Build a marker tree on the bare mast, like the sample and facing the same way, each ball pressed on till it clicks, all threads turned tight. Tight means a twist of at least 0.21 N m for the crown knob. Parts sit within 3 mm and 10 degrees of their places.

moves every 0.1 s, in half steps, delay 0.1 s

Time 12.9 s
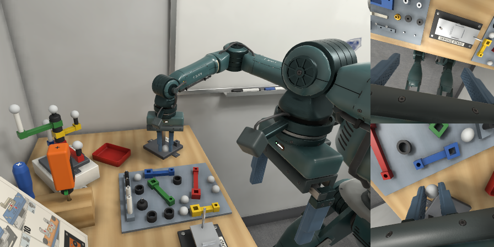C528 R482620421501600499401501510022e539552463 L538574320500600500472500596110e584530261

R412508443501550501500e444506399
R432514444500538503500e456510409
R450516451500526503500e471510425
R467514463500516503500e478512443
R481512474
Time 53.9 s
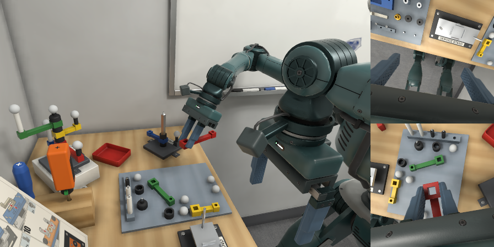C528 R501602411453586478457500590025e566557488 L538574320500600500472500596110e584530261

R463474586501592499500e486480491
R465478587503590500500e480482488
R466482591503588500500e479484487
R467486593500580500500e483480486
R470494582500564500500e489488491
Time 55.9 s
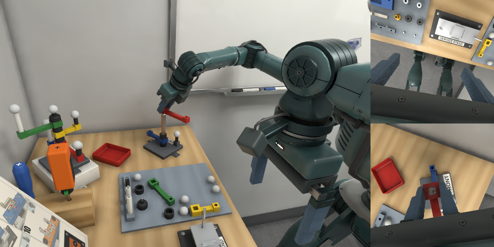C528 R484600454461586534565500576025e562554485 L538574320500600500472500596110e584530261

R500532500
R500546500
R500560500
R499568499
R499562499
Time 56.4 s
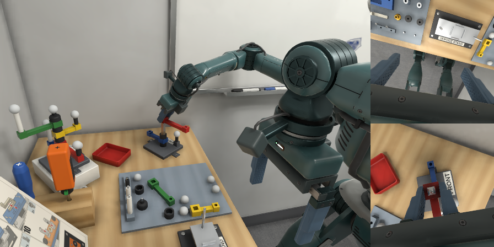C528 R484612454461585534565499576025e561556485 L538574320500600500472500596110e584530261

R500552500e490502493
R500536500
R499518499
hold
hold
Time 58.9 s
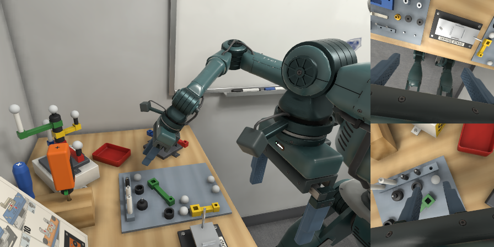C528 R474618402449586494487499599038e543550467 L538574320500600500472500596110e584530261

R485544453499476501500
R491534467499486501500
R493522482500494500500
R497510491
hold
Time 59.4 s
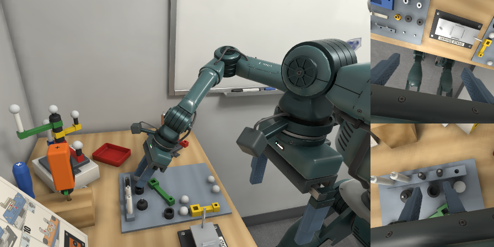C528 R470627392450585486471499596038e536554459 L538574320500600500472500596110e584530261

hold
R500500500
hold
R500508500
R500520500499500499500
R497530500
R497534500
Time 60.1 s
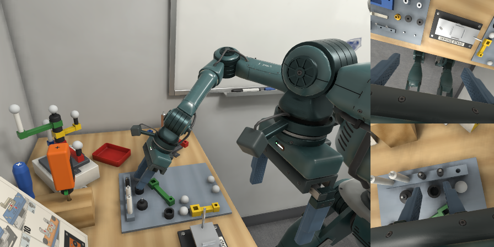C528 R470630392451586485471500596038e536556458 L538574320500600500472500596110e584530261

R500530500
R501520501e497500494
R500510500e497498494
hold
hold
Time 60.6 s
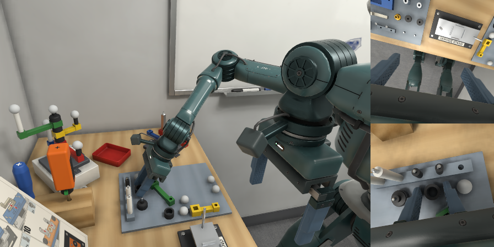C528 R470636392450586485471500596038e535557457 L538574320500600500472500596110e584531261

hold
R500500500500500500462
hold
hold
hold
R500498500
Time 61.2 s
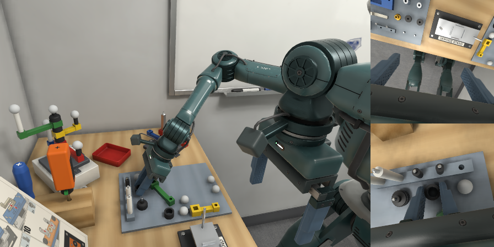C528 R470636392450586485471500596025e535557457 L538574320500600500472500596110e584531261

R501490501
R501478504
R503464517500504500500
R507452535500508500500
R510440557500518500500
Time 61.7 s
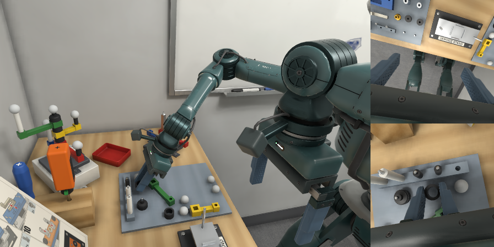C528 R471630394450586486473500596025e538555461 L538574320500600500472500596110e584531261

R514436575500528500500
R517436587499534499500e543480550
R517440589499538499500
R518442594501542499500
R520446595501542499500
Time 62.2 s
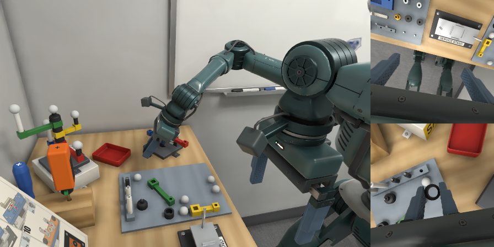C528 R475613416448585500502501600025e550551475 L538574320500600500472500596110e584530261

R520446598500542500500
R520450595500540500500
R518454594501538499500
R517462587501532499500
R516472577501524499500
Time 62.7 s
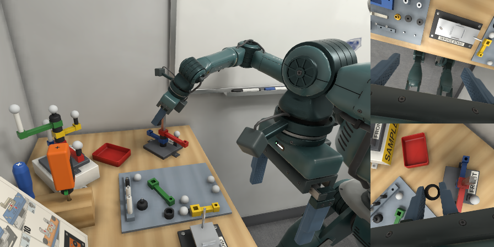C528 R480599441452586518537501593025e562553484 L538574320500600500472500596110e584530261

R513480562500516500500
R508492543500508500500
R505500526
R503502514503502500500
hold
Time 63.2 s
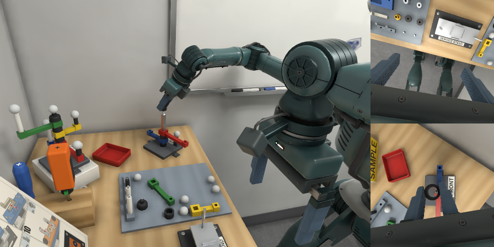C528 R483596454454586523547501589025e567556488 L538574320500600500472500596110e584530261

R501502501
hold
R500500500
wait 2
R500506500
R500512500499500499500
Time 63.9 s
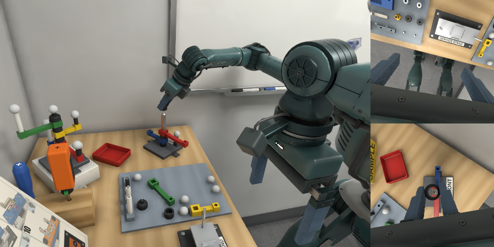C528 R483596454454586524547500588025e567556488 L538574320500600500472500596110e584530261

R500518500
R500520500
R500520500
R500522500
R500538500
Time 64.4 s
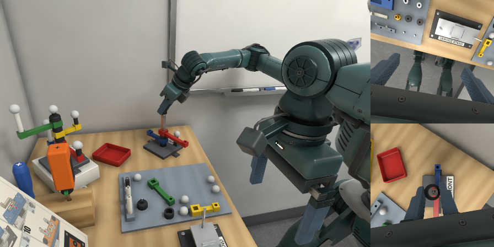C528 R483601454455586524547500588025e567557488 L538574320500600500472500596110e584530261

R500556500
R500566500e497504497
R500564500e494502497
R499542499e494502497
R500522500e497500497
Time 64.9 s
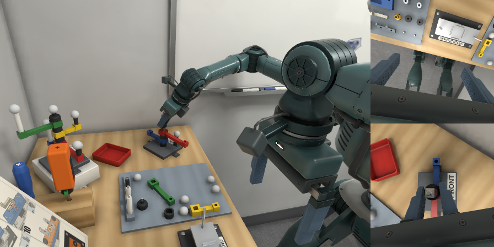C528 R483616454455586524547500588025e566558488 L538574320500600500472500596110e584530261

R500508500
hold
hold
hold
R500504500500500500513
hold
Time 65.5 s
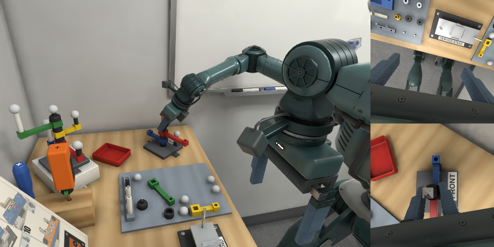C528 R483617454454586524547500588025e566558488 L538574320500600500472500596110e584530261

hold
hold
R503494500
R507488496
R519474488499498499500
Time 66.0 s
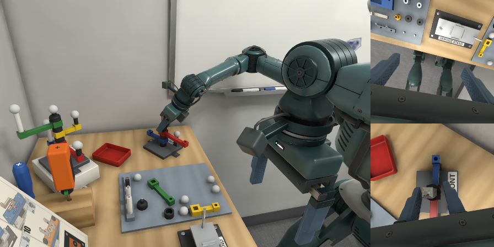C528 R484617454455586524547500588038e567558488 L538574320500600500472500596110e584530261

R531460481499496496500
R543450467496490493500
R555442447495484489500
R561450427495478486500
R557466409495476483500
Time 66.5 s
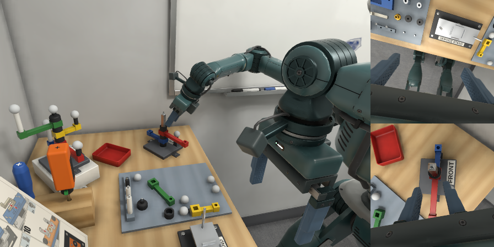C528 R495605444458589517539501592038e569558489 L538574320500600500472500596110e584530261

R548488397495474480500
R541506390495470477500e447460465
R534522392496470476500e438458454
R527532393498470477500e433466445
R523542394498470477500e432472438
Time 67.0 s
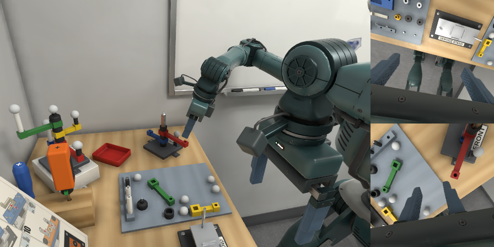C528 R506605416473596504513499599038e555549478 L538574320500600500472500596110e584530261

R520546397498470477500e432480430
R517550397499470479500e431490420
R513554401500472480500e433500411
R511554408500476483500e442508414
R508552420500482486500e452514419
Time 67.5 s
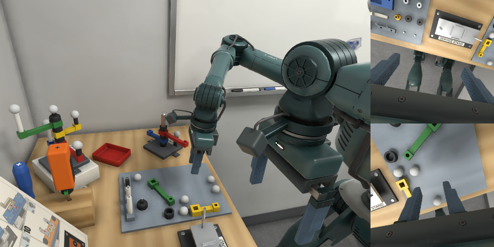C528 R511618389492600500486499599038e537547456 L538574320500600500472500596110e584530261

R505546434502486490500
R505538448502490493500
R503526463500494497500
R500516480
R500508492
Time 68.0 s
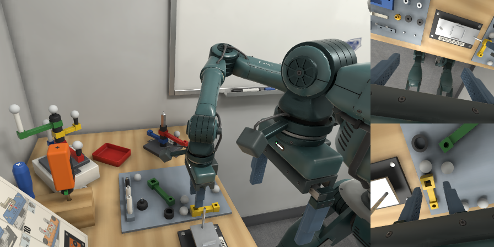C528 R512628374500600501476499597038e530550443 L538574320500600500472500596110e584530261

R500504497
hold
hold
hold
R501512499499500499500
R501524499
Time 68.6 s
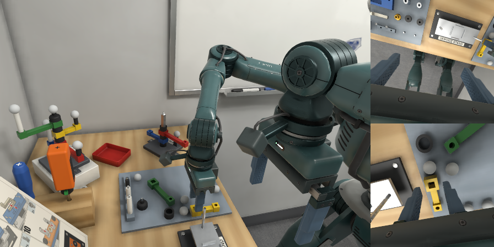C528 R512629374499600500476500597038e530551443 L538574320500600500472500596110e584530261

R500532500
R499532499
R500524500
R500514500
hold
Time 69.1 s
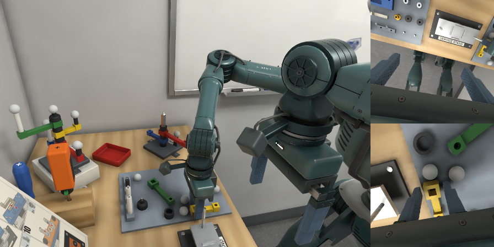C528 R512637373500600500476500597038e529554442 L538574320500600500472500596110e584530261

R500502500
hold
hold
R500500500500500500462
hold
hold
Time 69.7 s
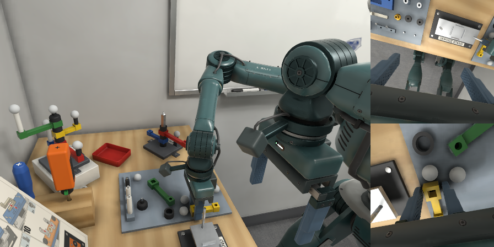C528 R512637373500600500476500597026e529555442 L538574320500600500472500596110e584530261

hold
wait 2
R500494500
R500484500
R500468503500498500500
R498448507500496500500
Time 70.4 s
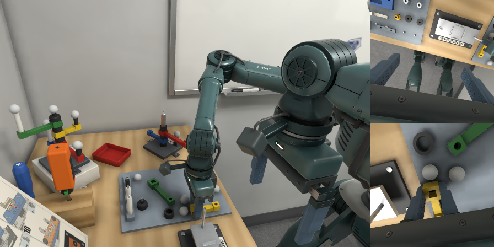C528 R512635373500600500476500597025e529553442 L538574320500600500472500596110e584530261

R494428523500492500500
R487416544500488500500
R479418565500484500500e533466560
R475428580501480499500
R472440589501478499500
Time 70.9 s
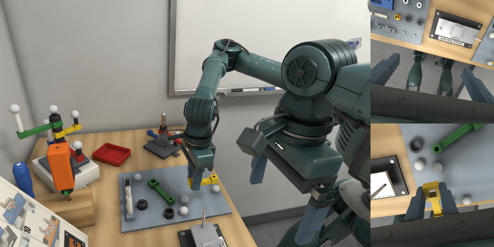C528 R509615385499600499466500594025e537545456 L538574320500600500472500596110e584530261

R469448594501476499500
R467456599501476499500
R467460601500474500500
R467466601500474500500
R467470604501476499500e536506540
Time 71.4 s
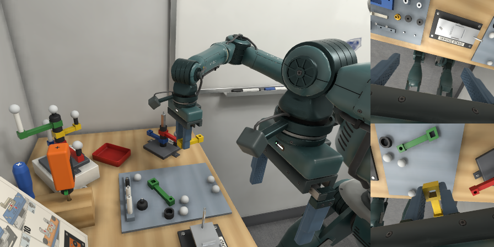C528 R500602411500600499445501584025e548547472 L538574320500600500472500596110e584530261

R464474604501476499500e533500532
R464478604503476500500
R466482603501478501500
R469486597500482500500
R472492586500486500500
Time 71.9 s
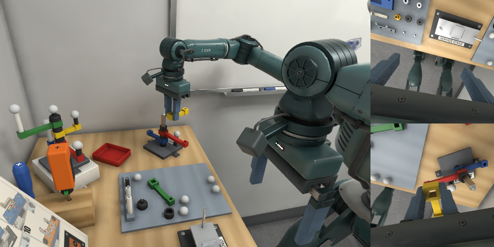C528 R491596440501600500429501570025e555549479 L538574320500600500472500596110e584531261

R476498570503490500500
R484502552503494500500
R488504534501496501500
R493504521
hold
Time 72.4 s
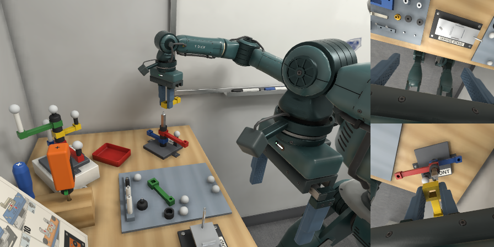C528 R486596455501600501424500565025e556550480 L538574320500600500472500596110e584531261

R499502501
hold
hold
hold
R496504496
R490508490499500499500
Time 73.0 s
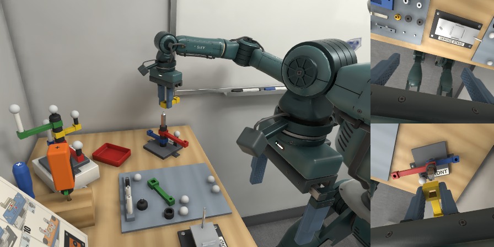C528 R486596455501600501424500565025e556551480 L538574320500600500472500596110e584531261

R490514490
R496516493
R499518496499500501500
R500518500
R500520500
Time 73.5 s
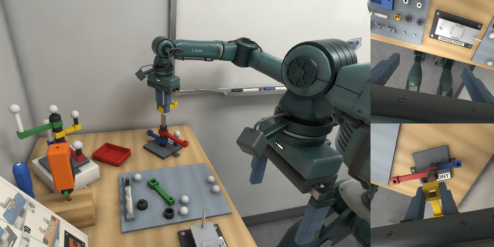C528 R485601454501600500424501565025e555551479 L538574320500600500472500596110e584531261

R500520500
R500530500
R500542500
R499548501e501504501
R500544500
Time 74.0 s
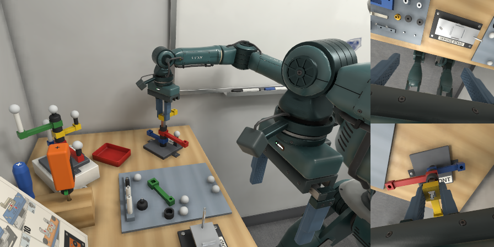C528 R485610454501600500424501565025e555553480 L538574320500600500472500596110e584530261

R500532500
R500520500
R500508500
R500502500
hold
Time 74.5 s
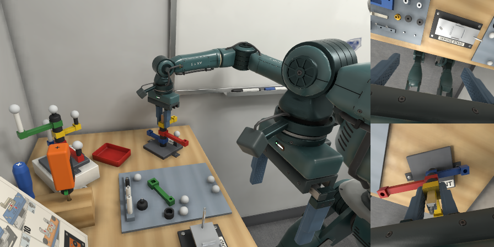C528 R485615454501600500424501565025e555554480 L538574320500600500472500596110e584530261

hold
R500502500500502500513
hold
R500500500500500500500
R500500500
R500494500
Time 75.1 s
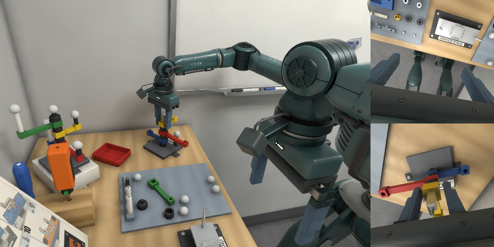C528 R485615454501600500424501565038e555554480 L538574320500600500472500596110e584530261

R500484500
R499464499
R500444497
R502422487
R503402475
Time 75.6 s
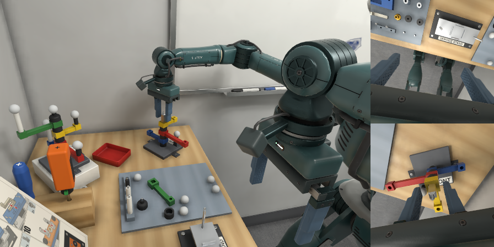C528 R485603453501600500424501565038e555552479 L538574320500600500472500596110e584530261

R505406451
R511428422500502500500
R513460398e475468468
R513494390
R513520387500502500500
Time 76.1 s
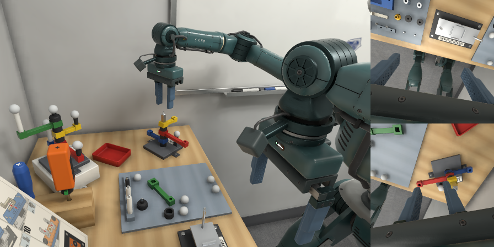C528 R487587431500600500425500566038e549544472 L538574320500600500472500596110e584530261

R513538390500502500500
R513548396500502500500
R513558396
R513564398e464502449
R513566404499502501500
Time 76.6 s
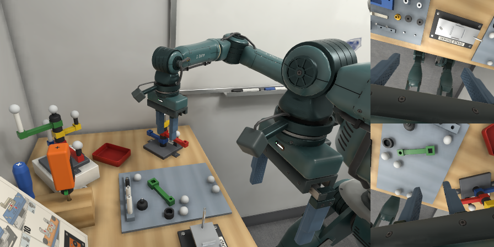C528 R490599404500600500426500567038e541544462 L538574320500600500472500596110e584530261

R511570408
R510576410
R508574417500502500500
R510568427
R507558441
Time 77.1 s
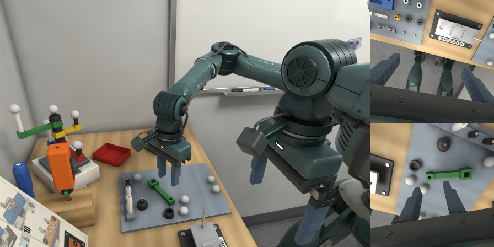C528 R494621378500600501427499568038e530550442 L538574320500600500472500596110e584530261

R506546455499500501500
R503534469
R502520482
R500510492
hold
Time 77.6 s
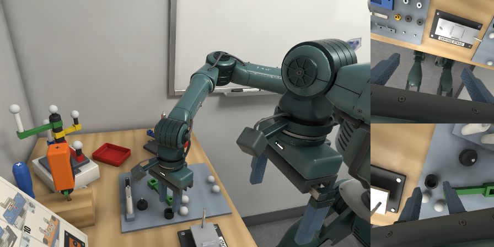C528 R494629371499600500427499568038e527554435 L538574320500600500472500596110e584530261

hold
hold
R499512499
R499524499
R500532500500502500500
R500534500e500506497
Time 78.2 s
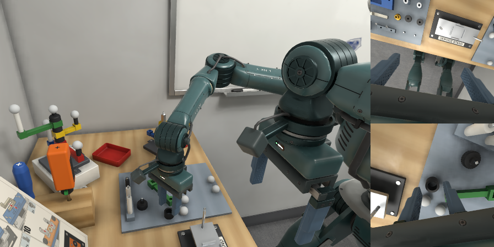C528 R494632370499600500427499568038e527556435 L538574320500600500472500596110e584530261

R500526500e499508496
R500514500e500506500
hold
hold
hold
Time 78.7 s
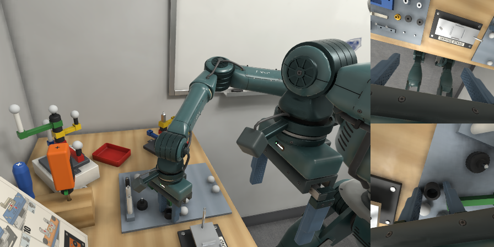C528 R494637370499600500428499569038e527557434 L538574320500600500472500596110e584530261

R500500500500500500462
hold
hold
hold
hold
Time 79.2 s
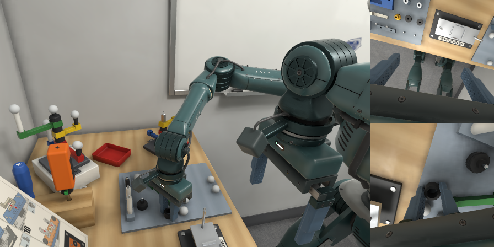C528 R494637370499600500428499569026e527557434 L538574320500600500472500596110e584530261

hold
R500494500
R500484500
R500466508
R498446521
R495434544500504500500
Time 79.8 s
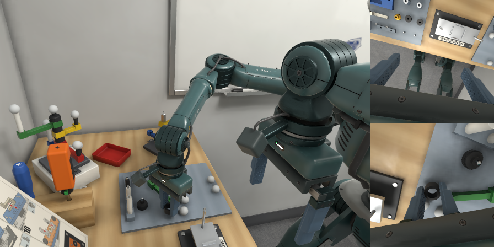C528 R494630372499600500428499569026e528554437 L538574320500600500472500596110e584530261

R492428572500508500500
R493432593500508500500
R491436603501508499500
R488444606501510499500e541482574
R488450609501512499500e546482570
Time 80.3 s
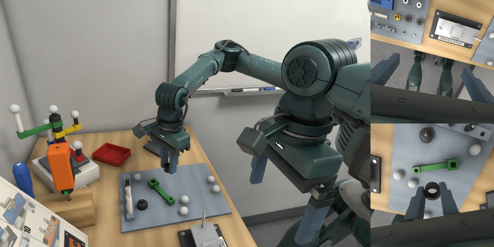C528 R492612397499600500433499575026e537547457 L538574320500600500472500596110e584530261

R490454610501512499500
R490456613501512499500
R488460614500512500500
R488464614500512500500
R488466612501510499500
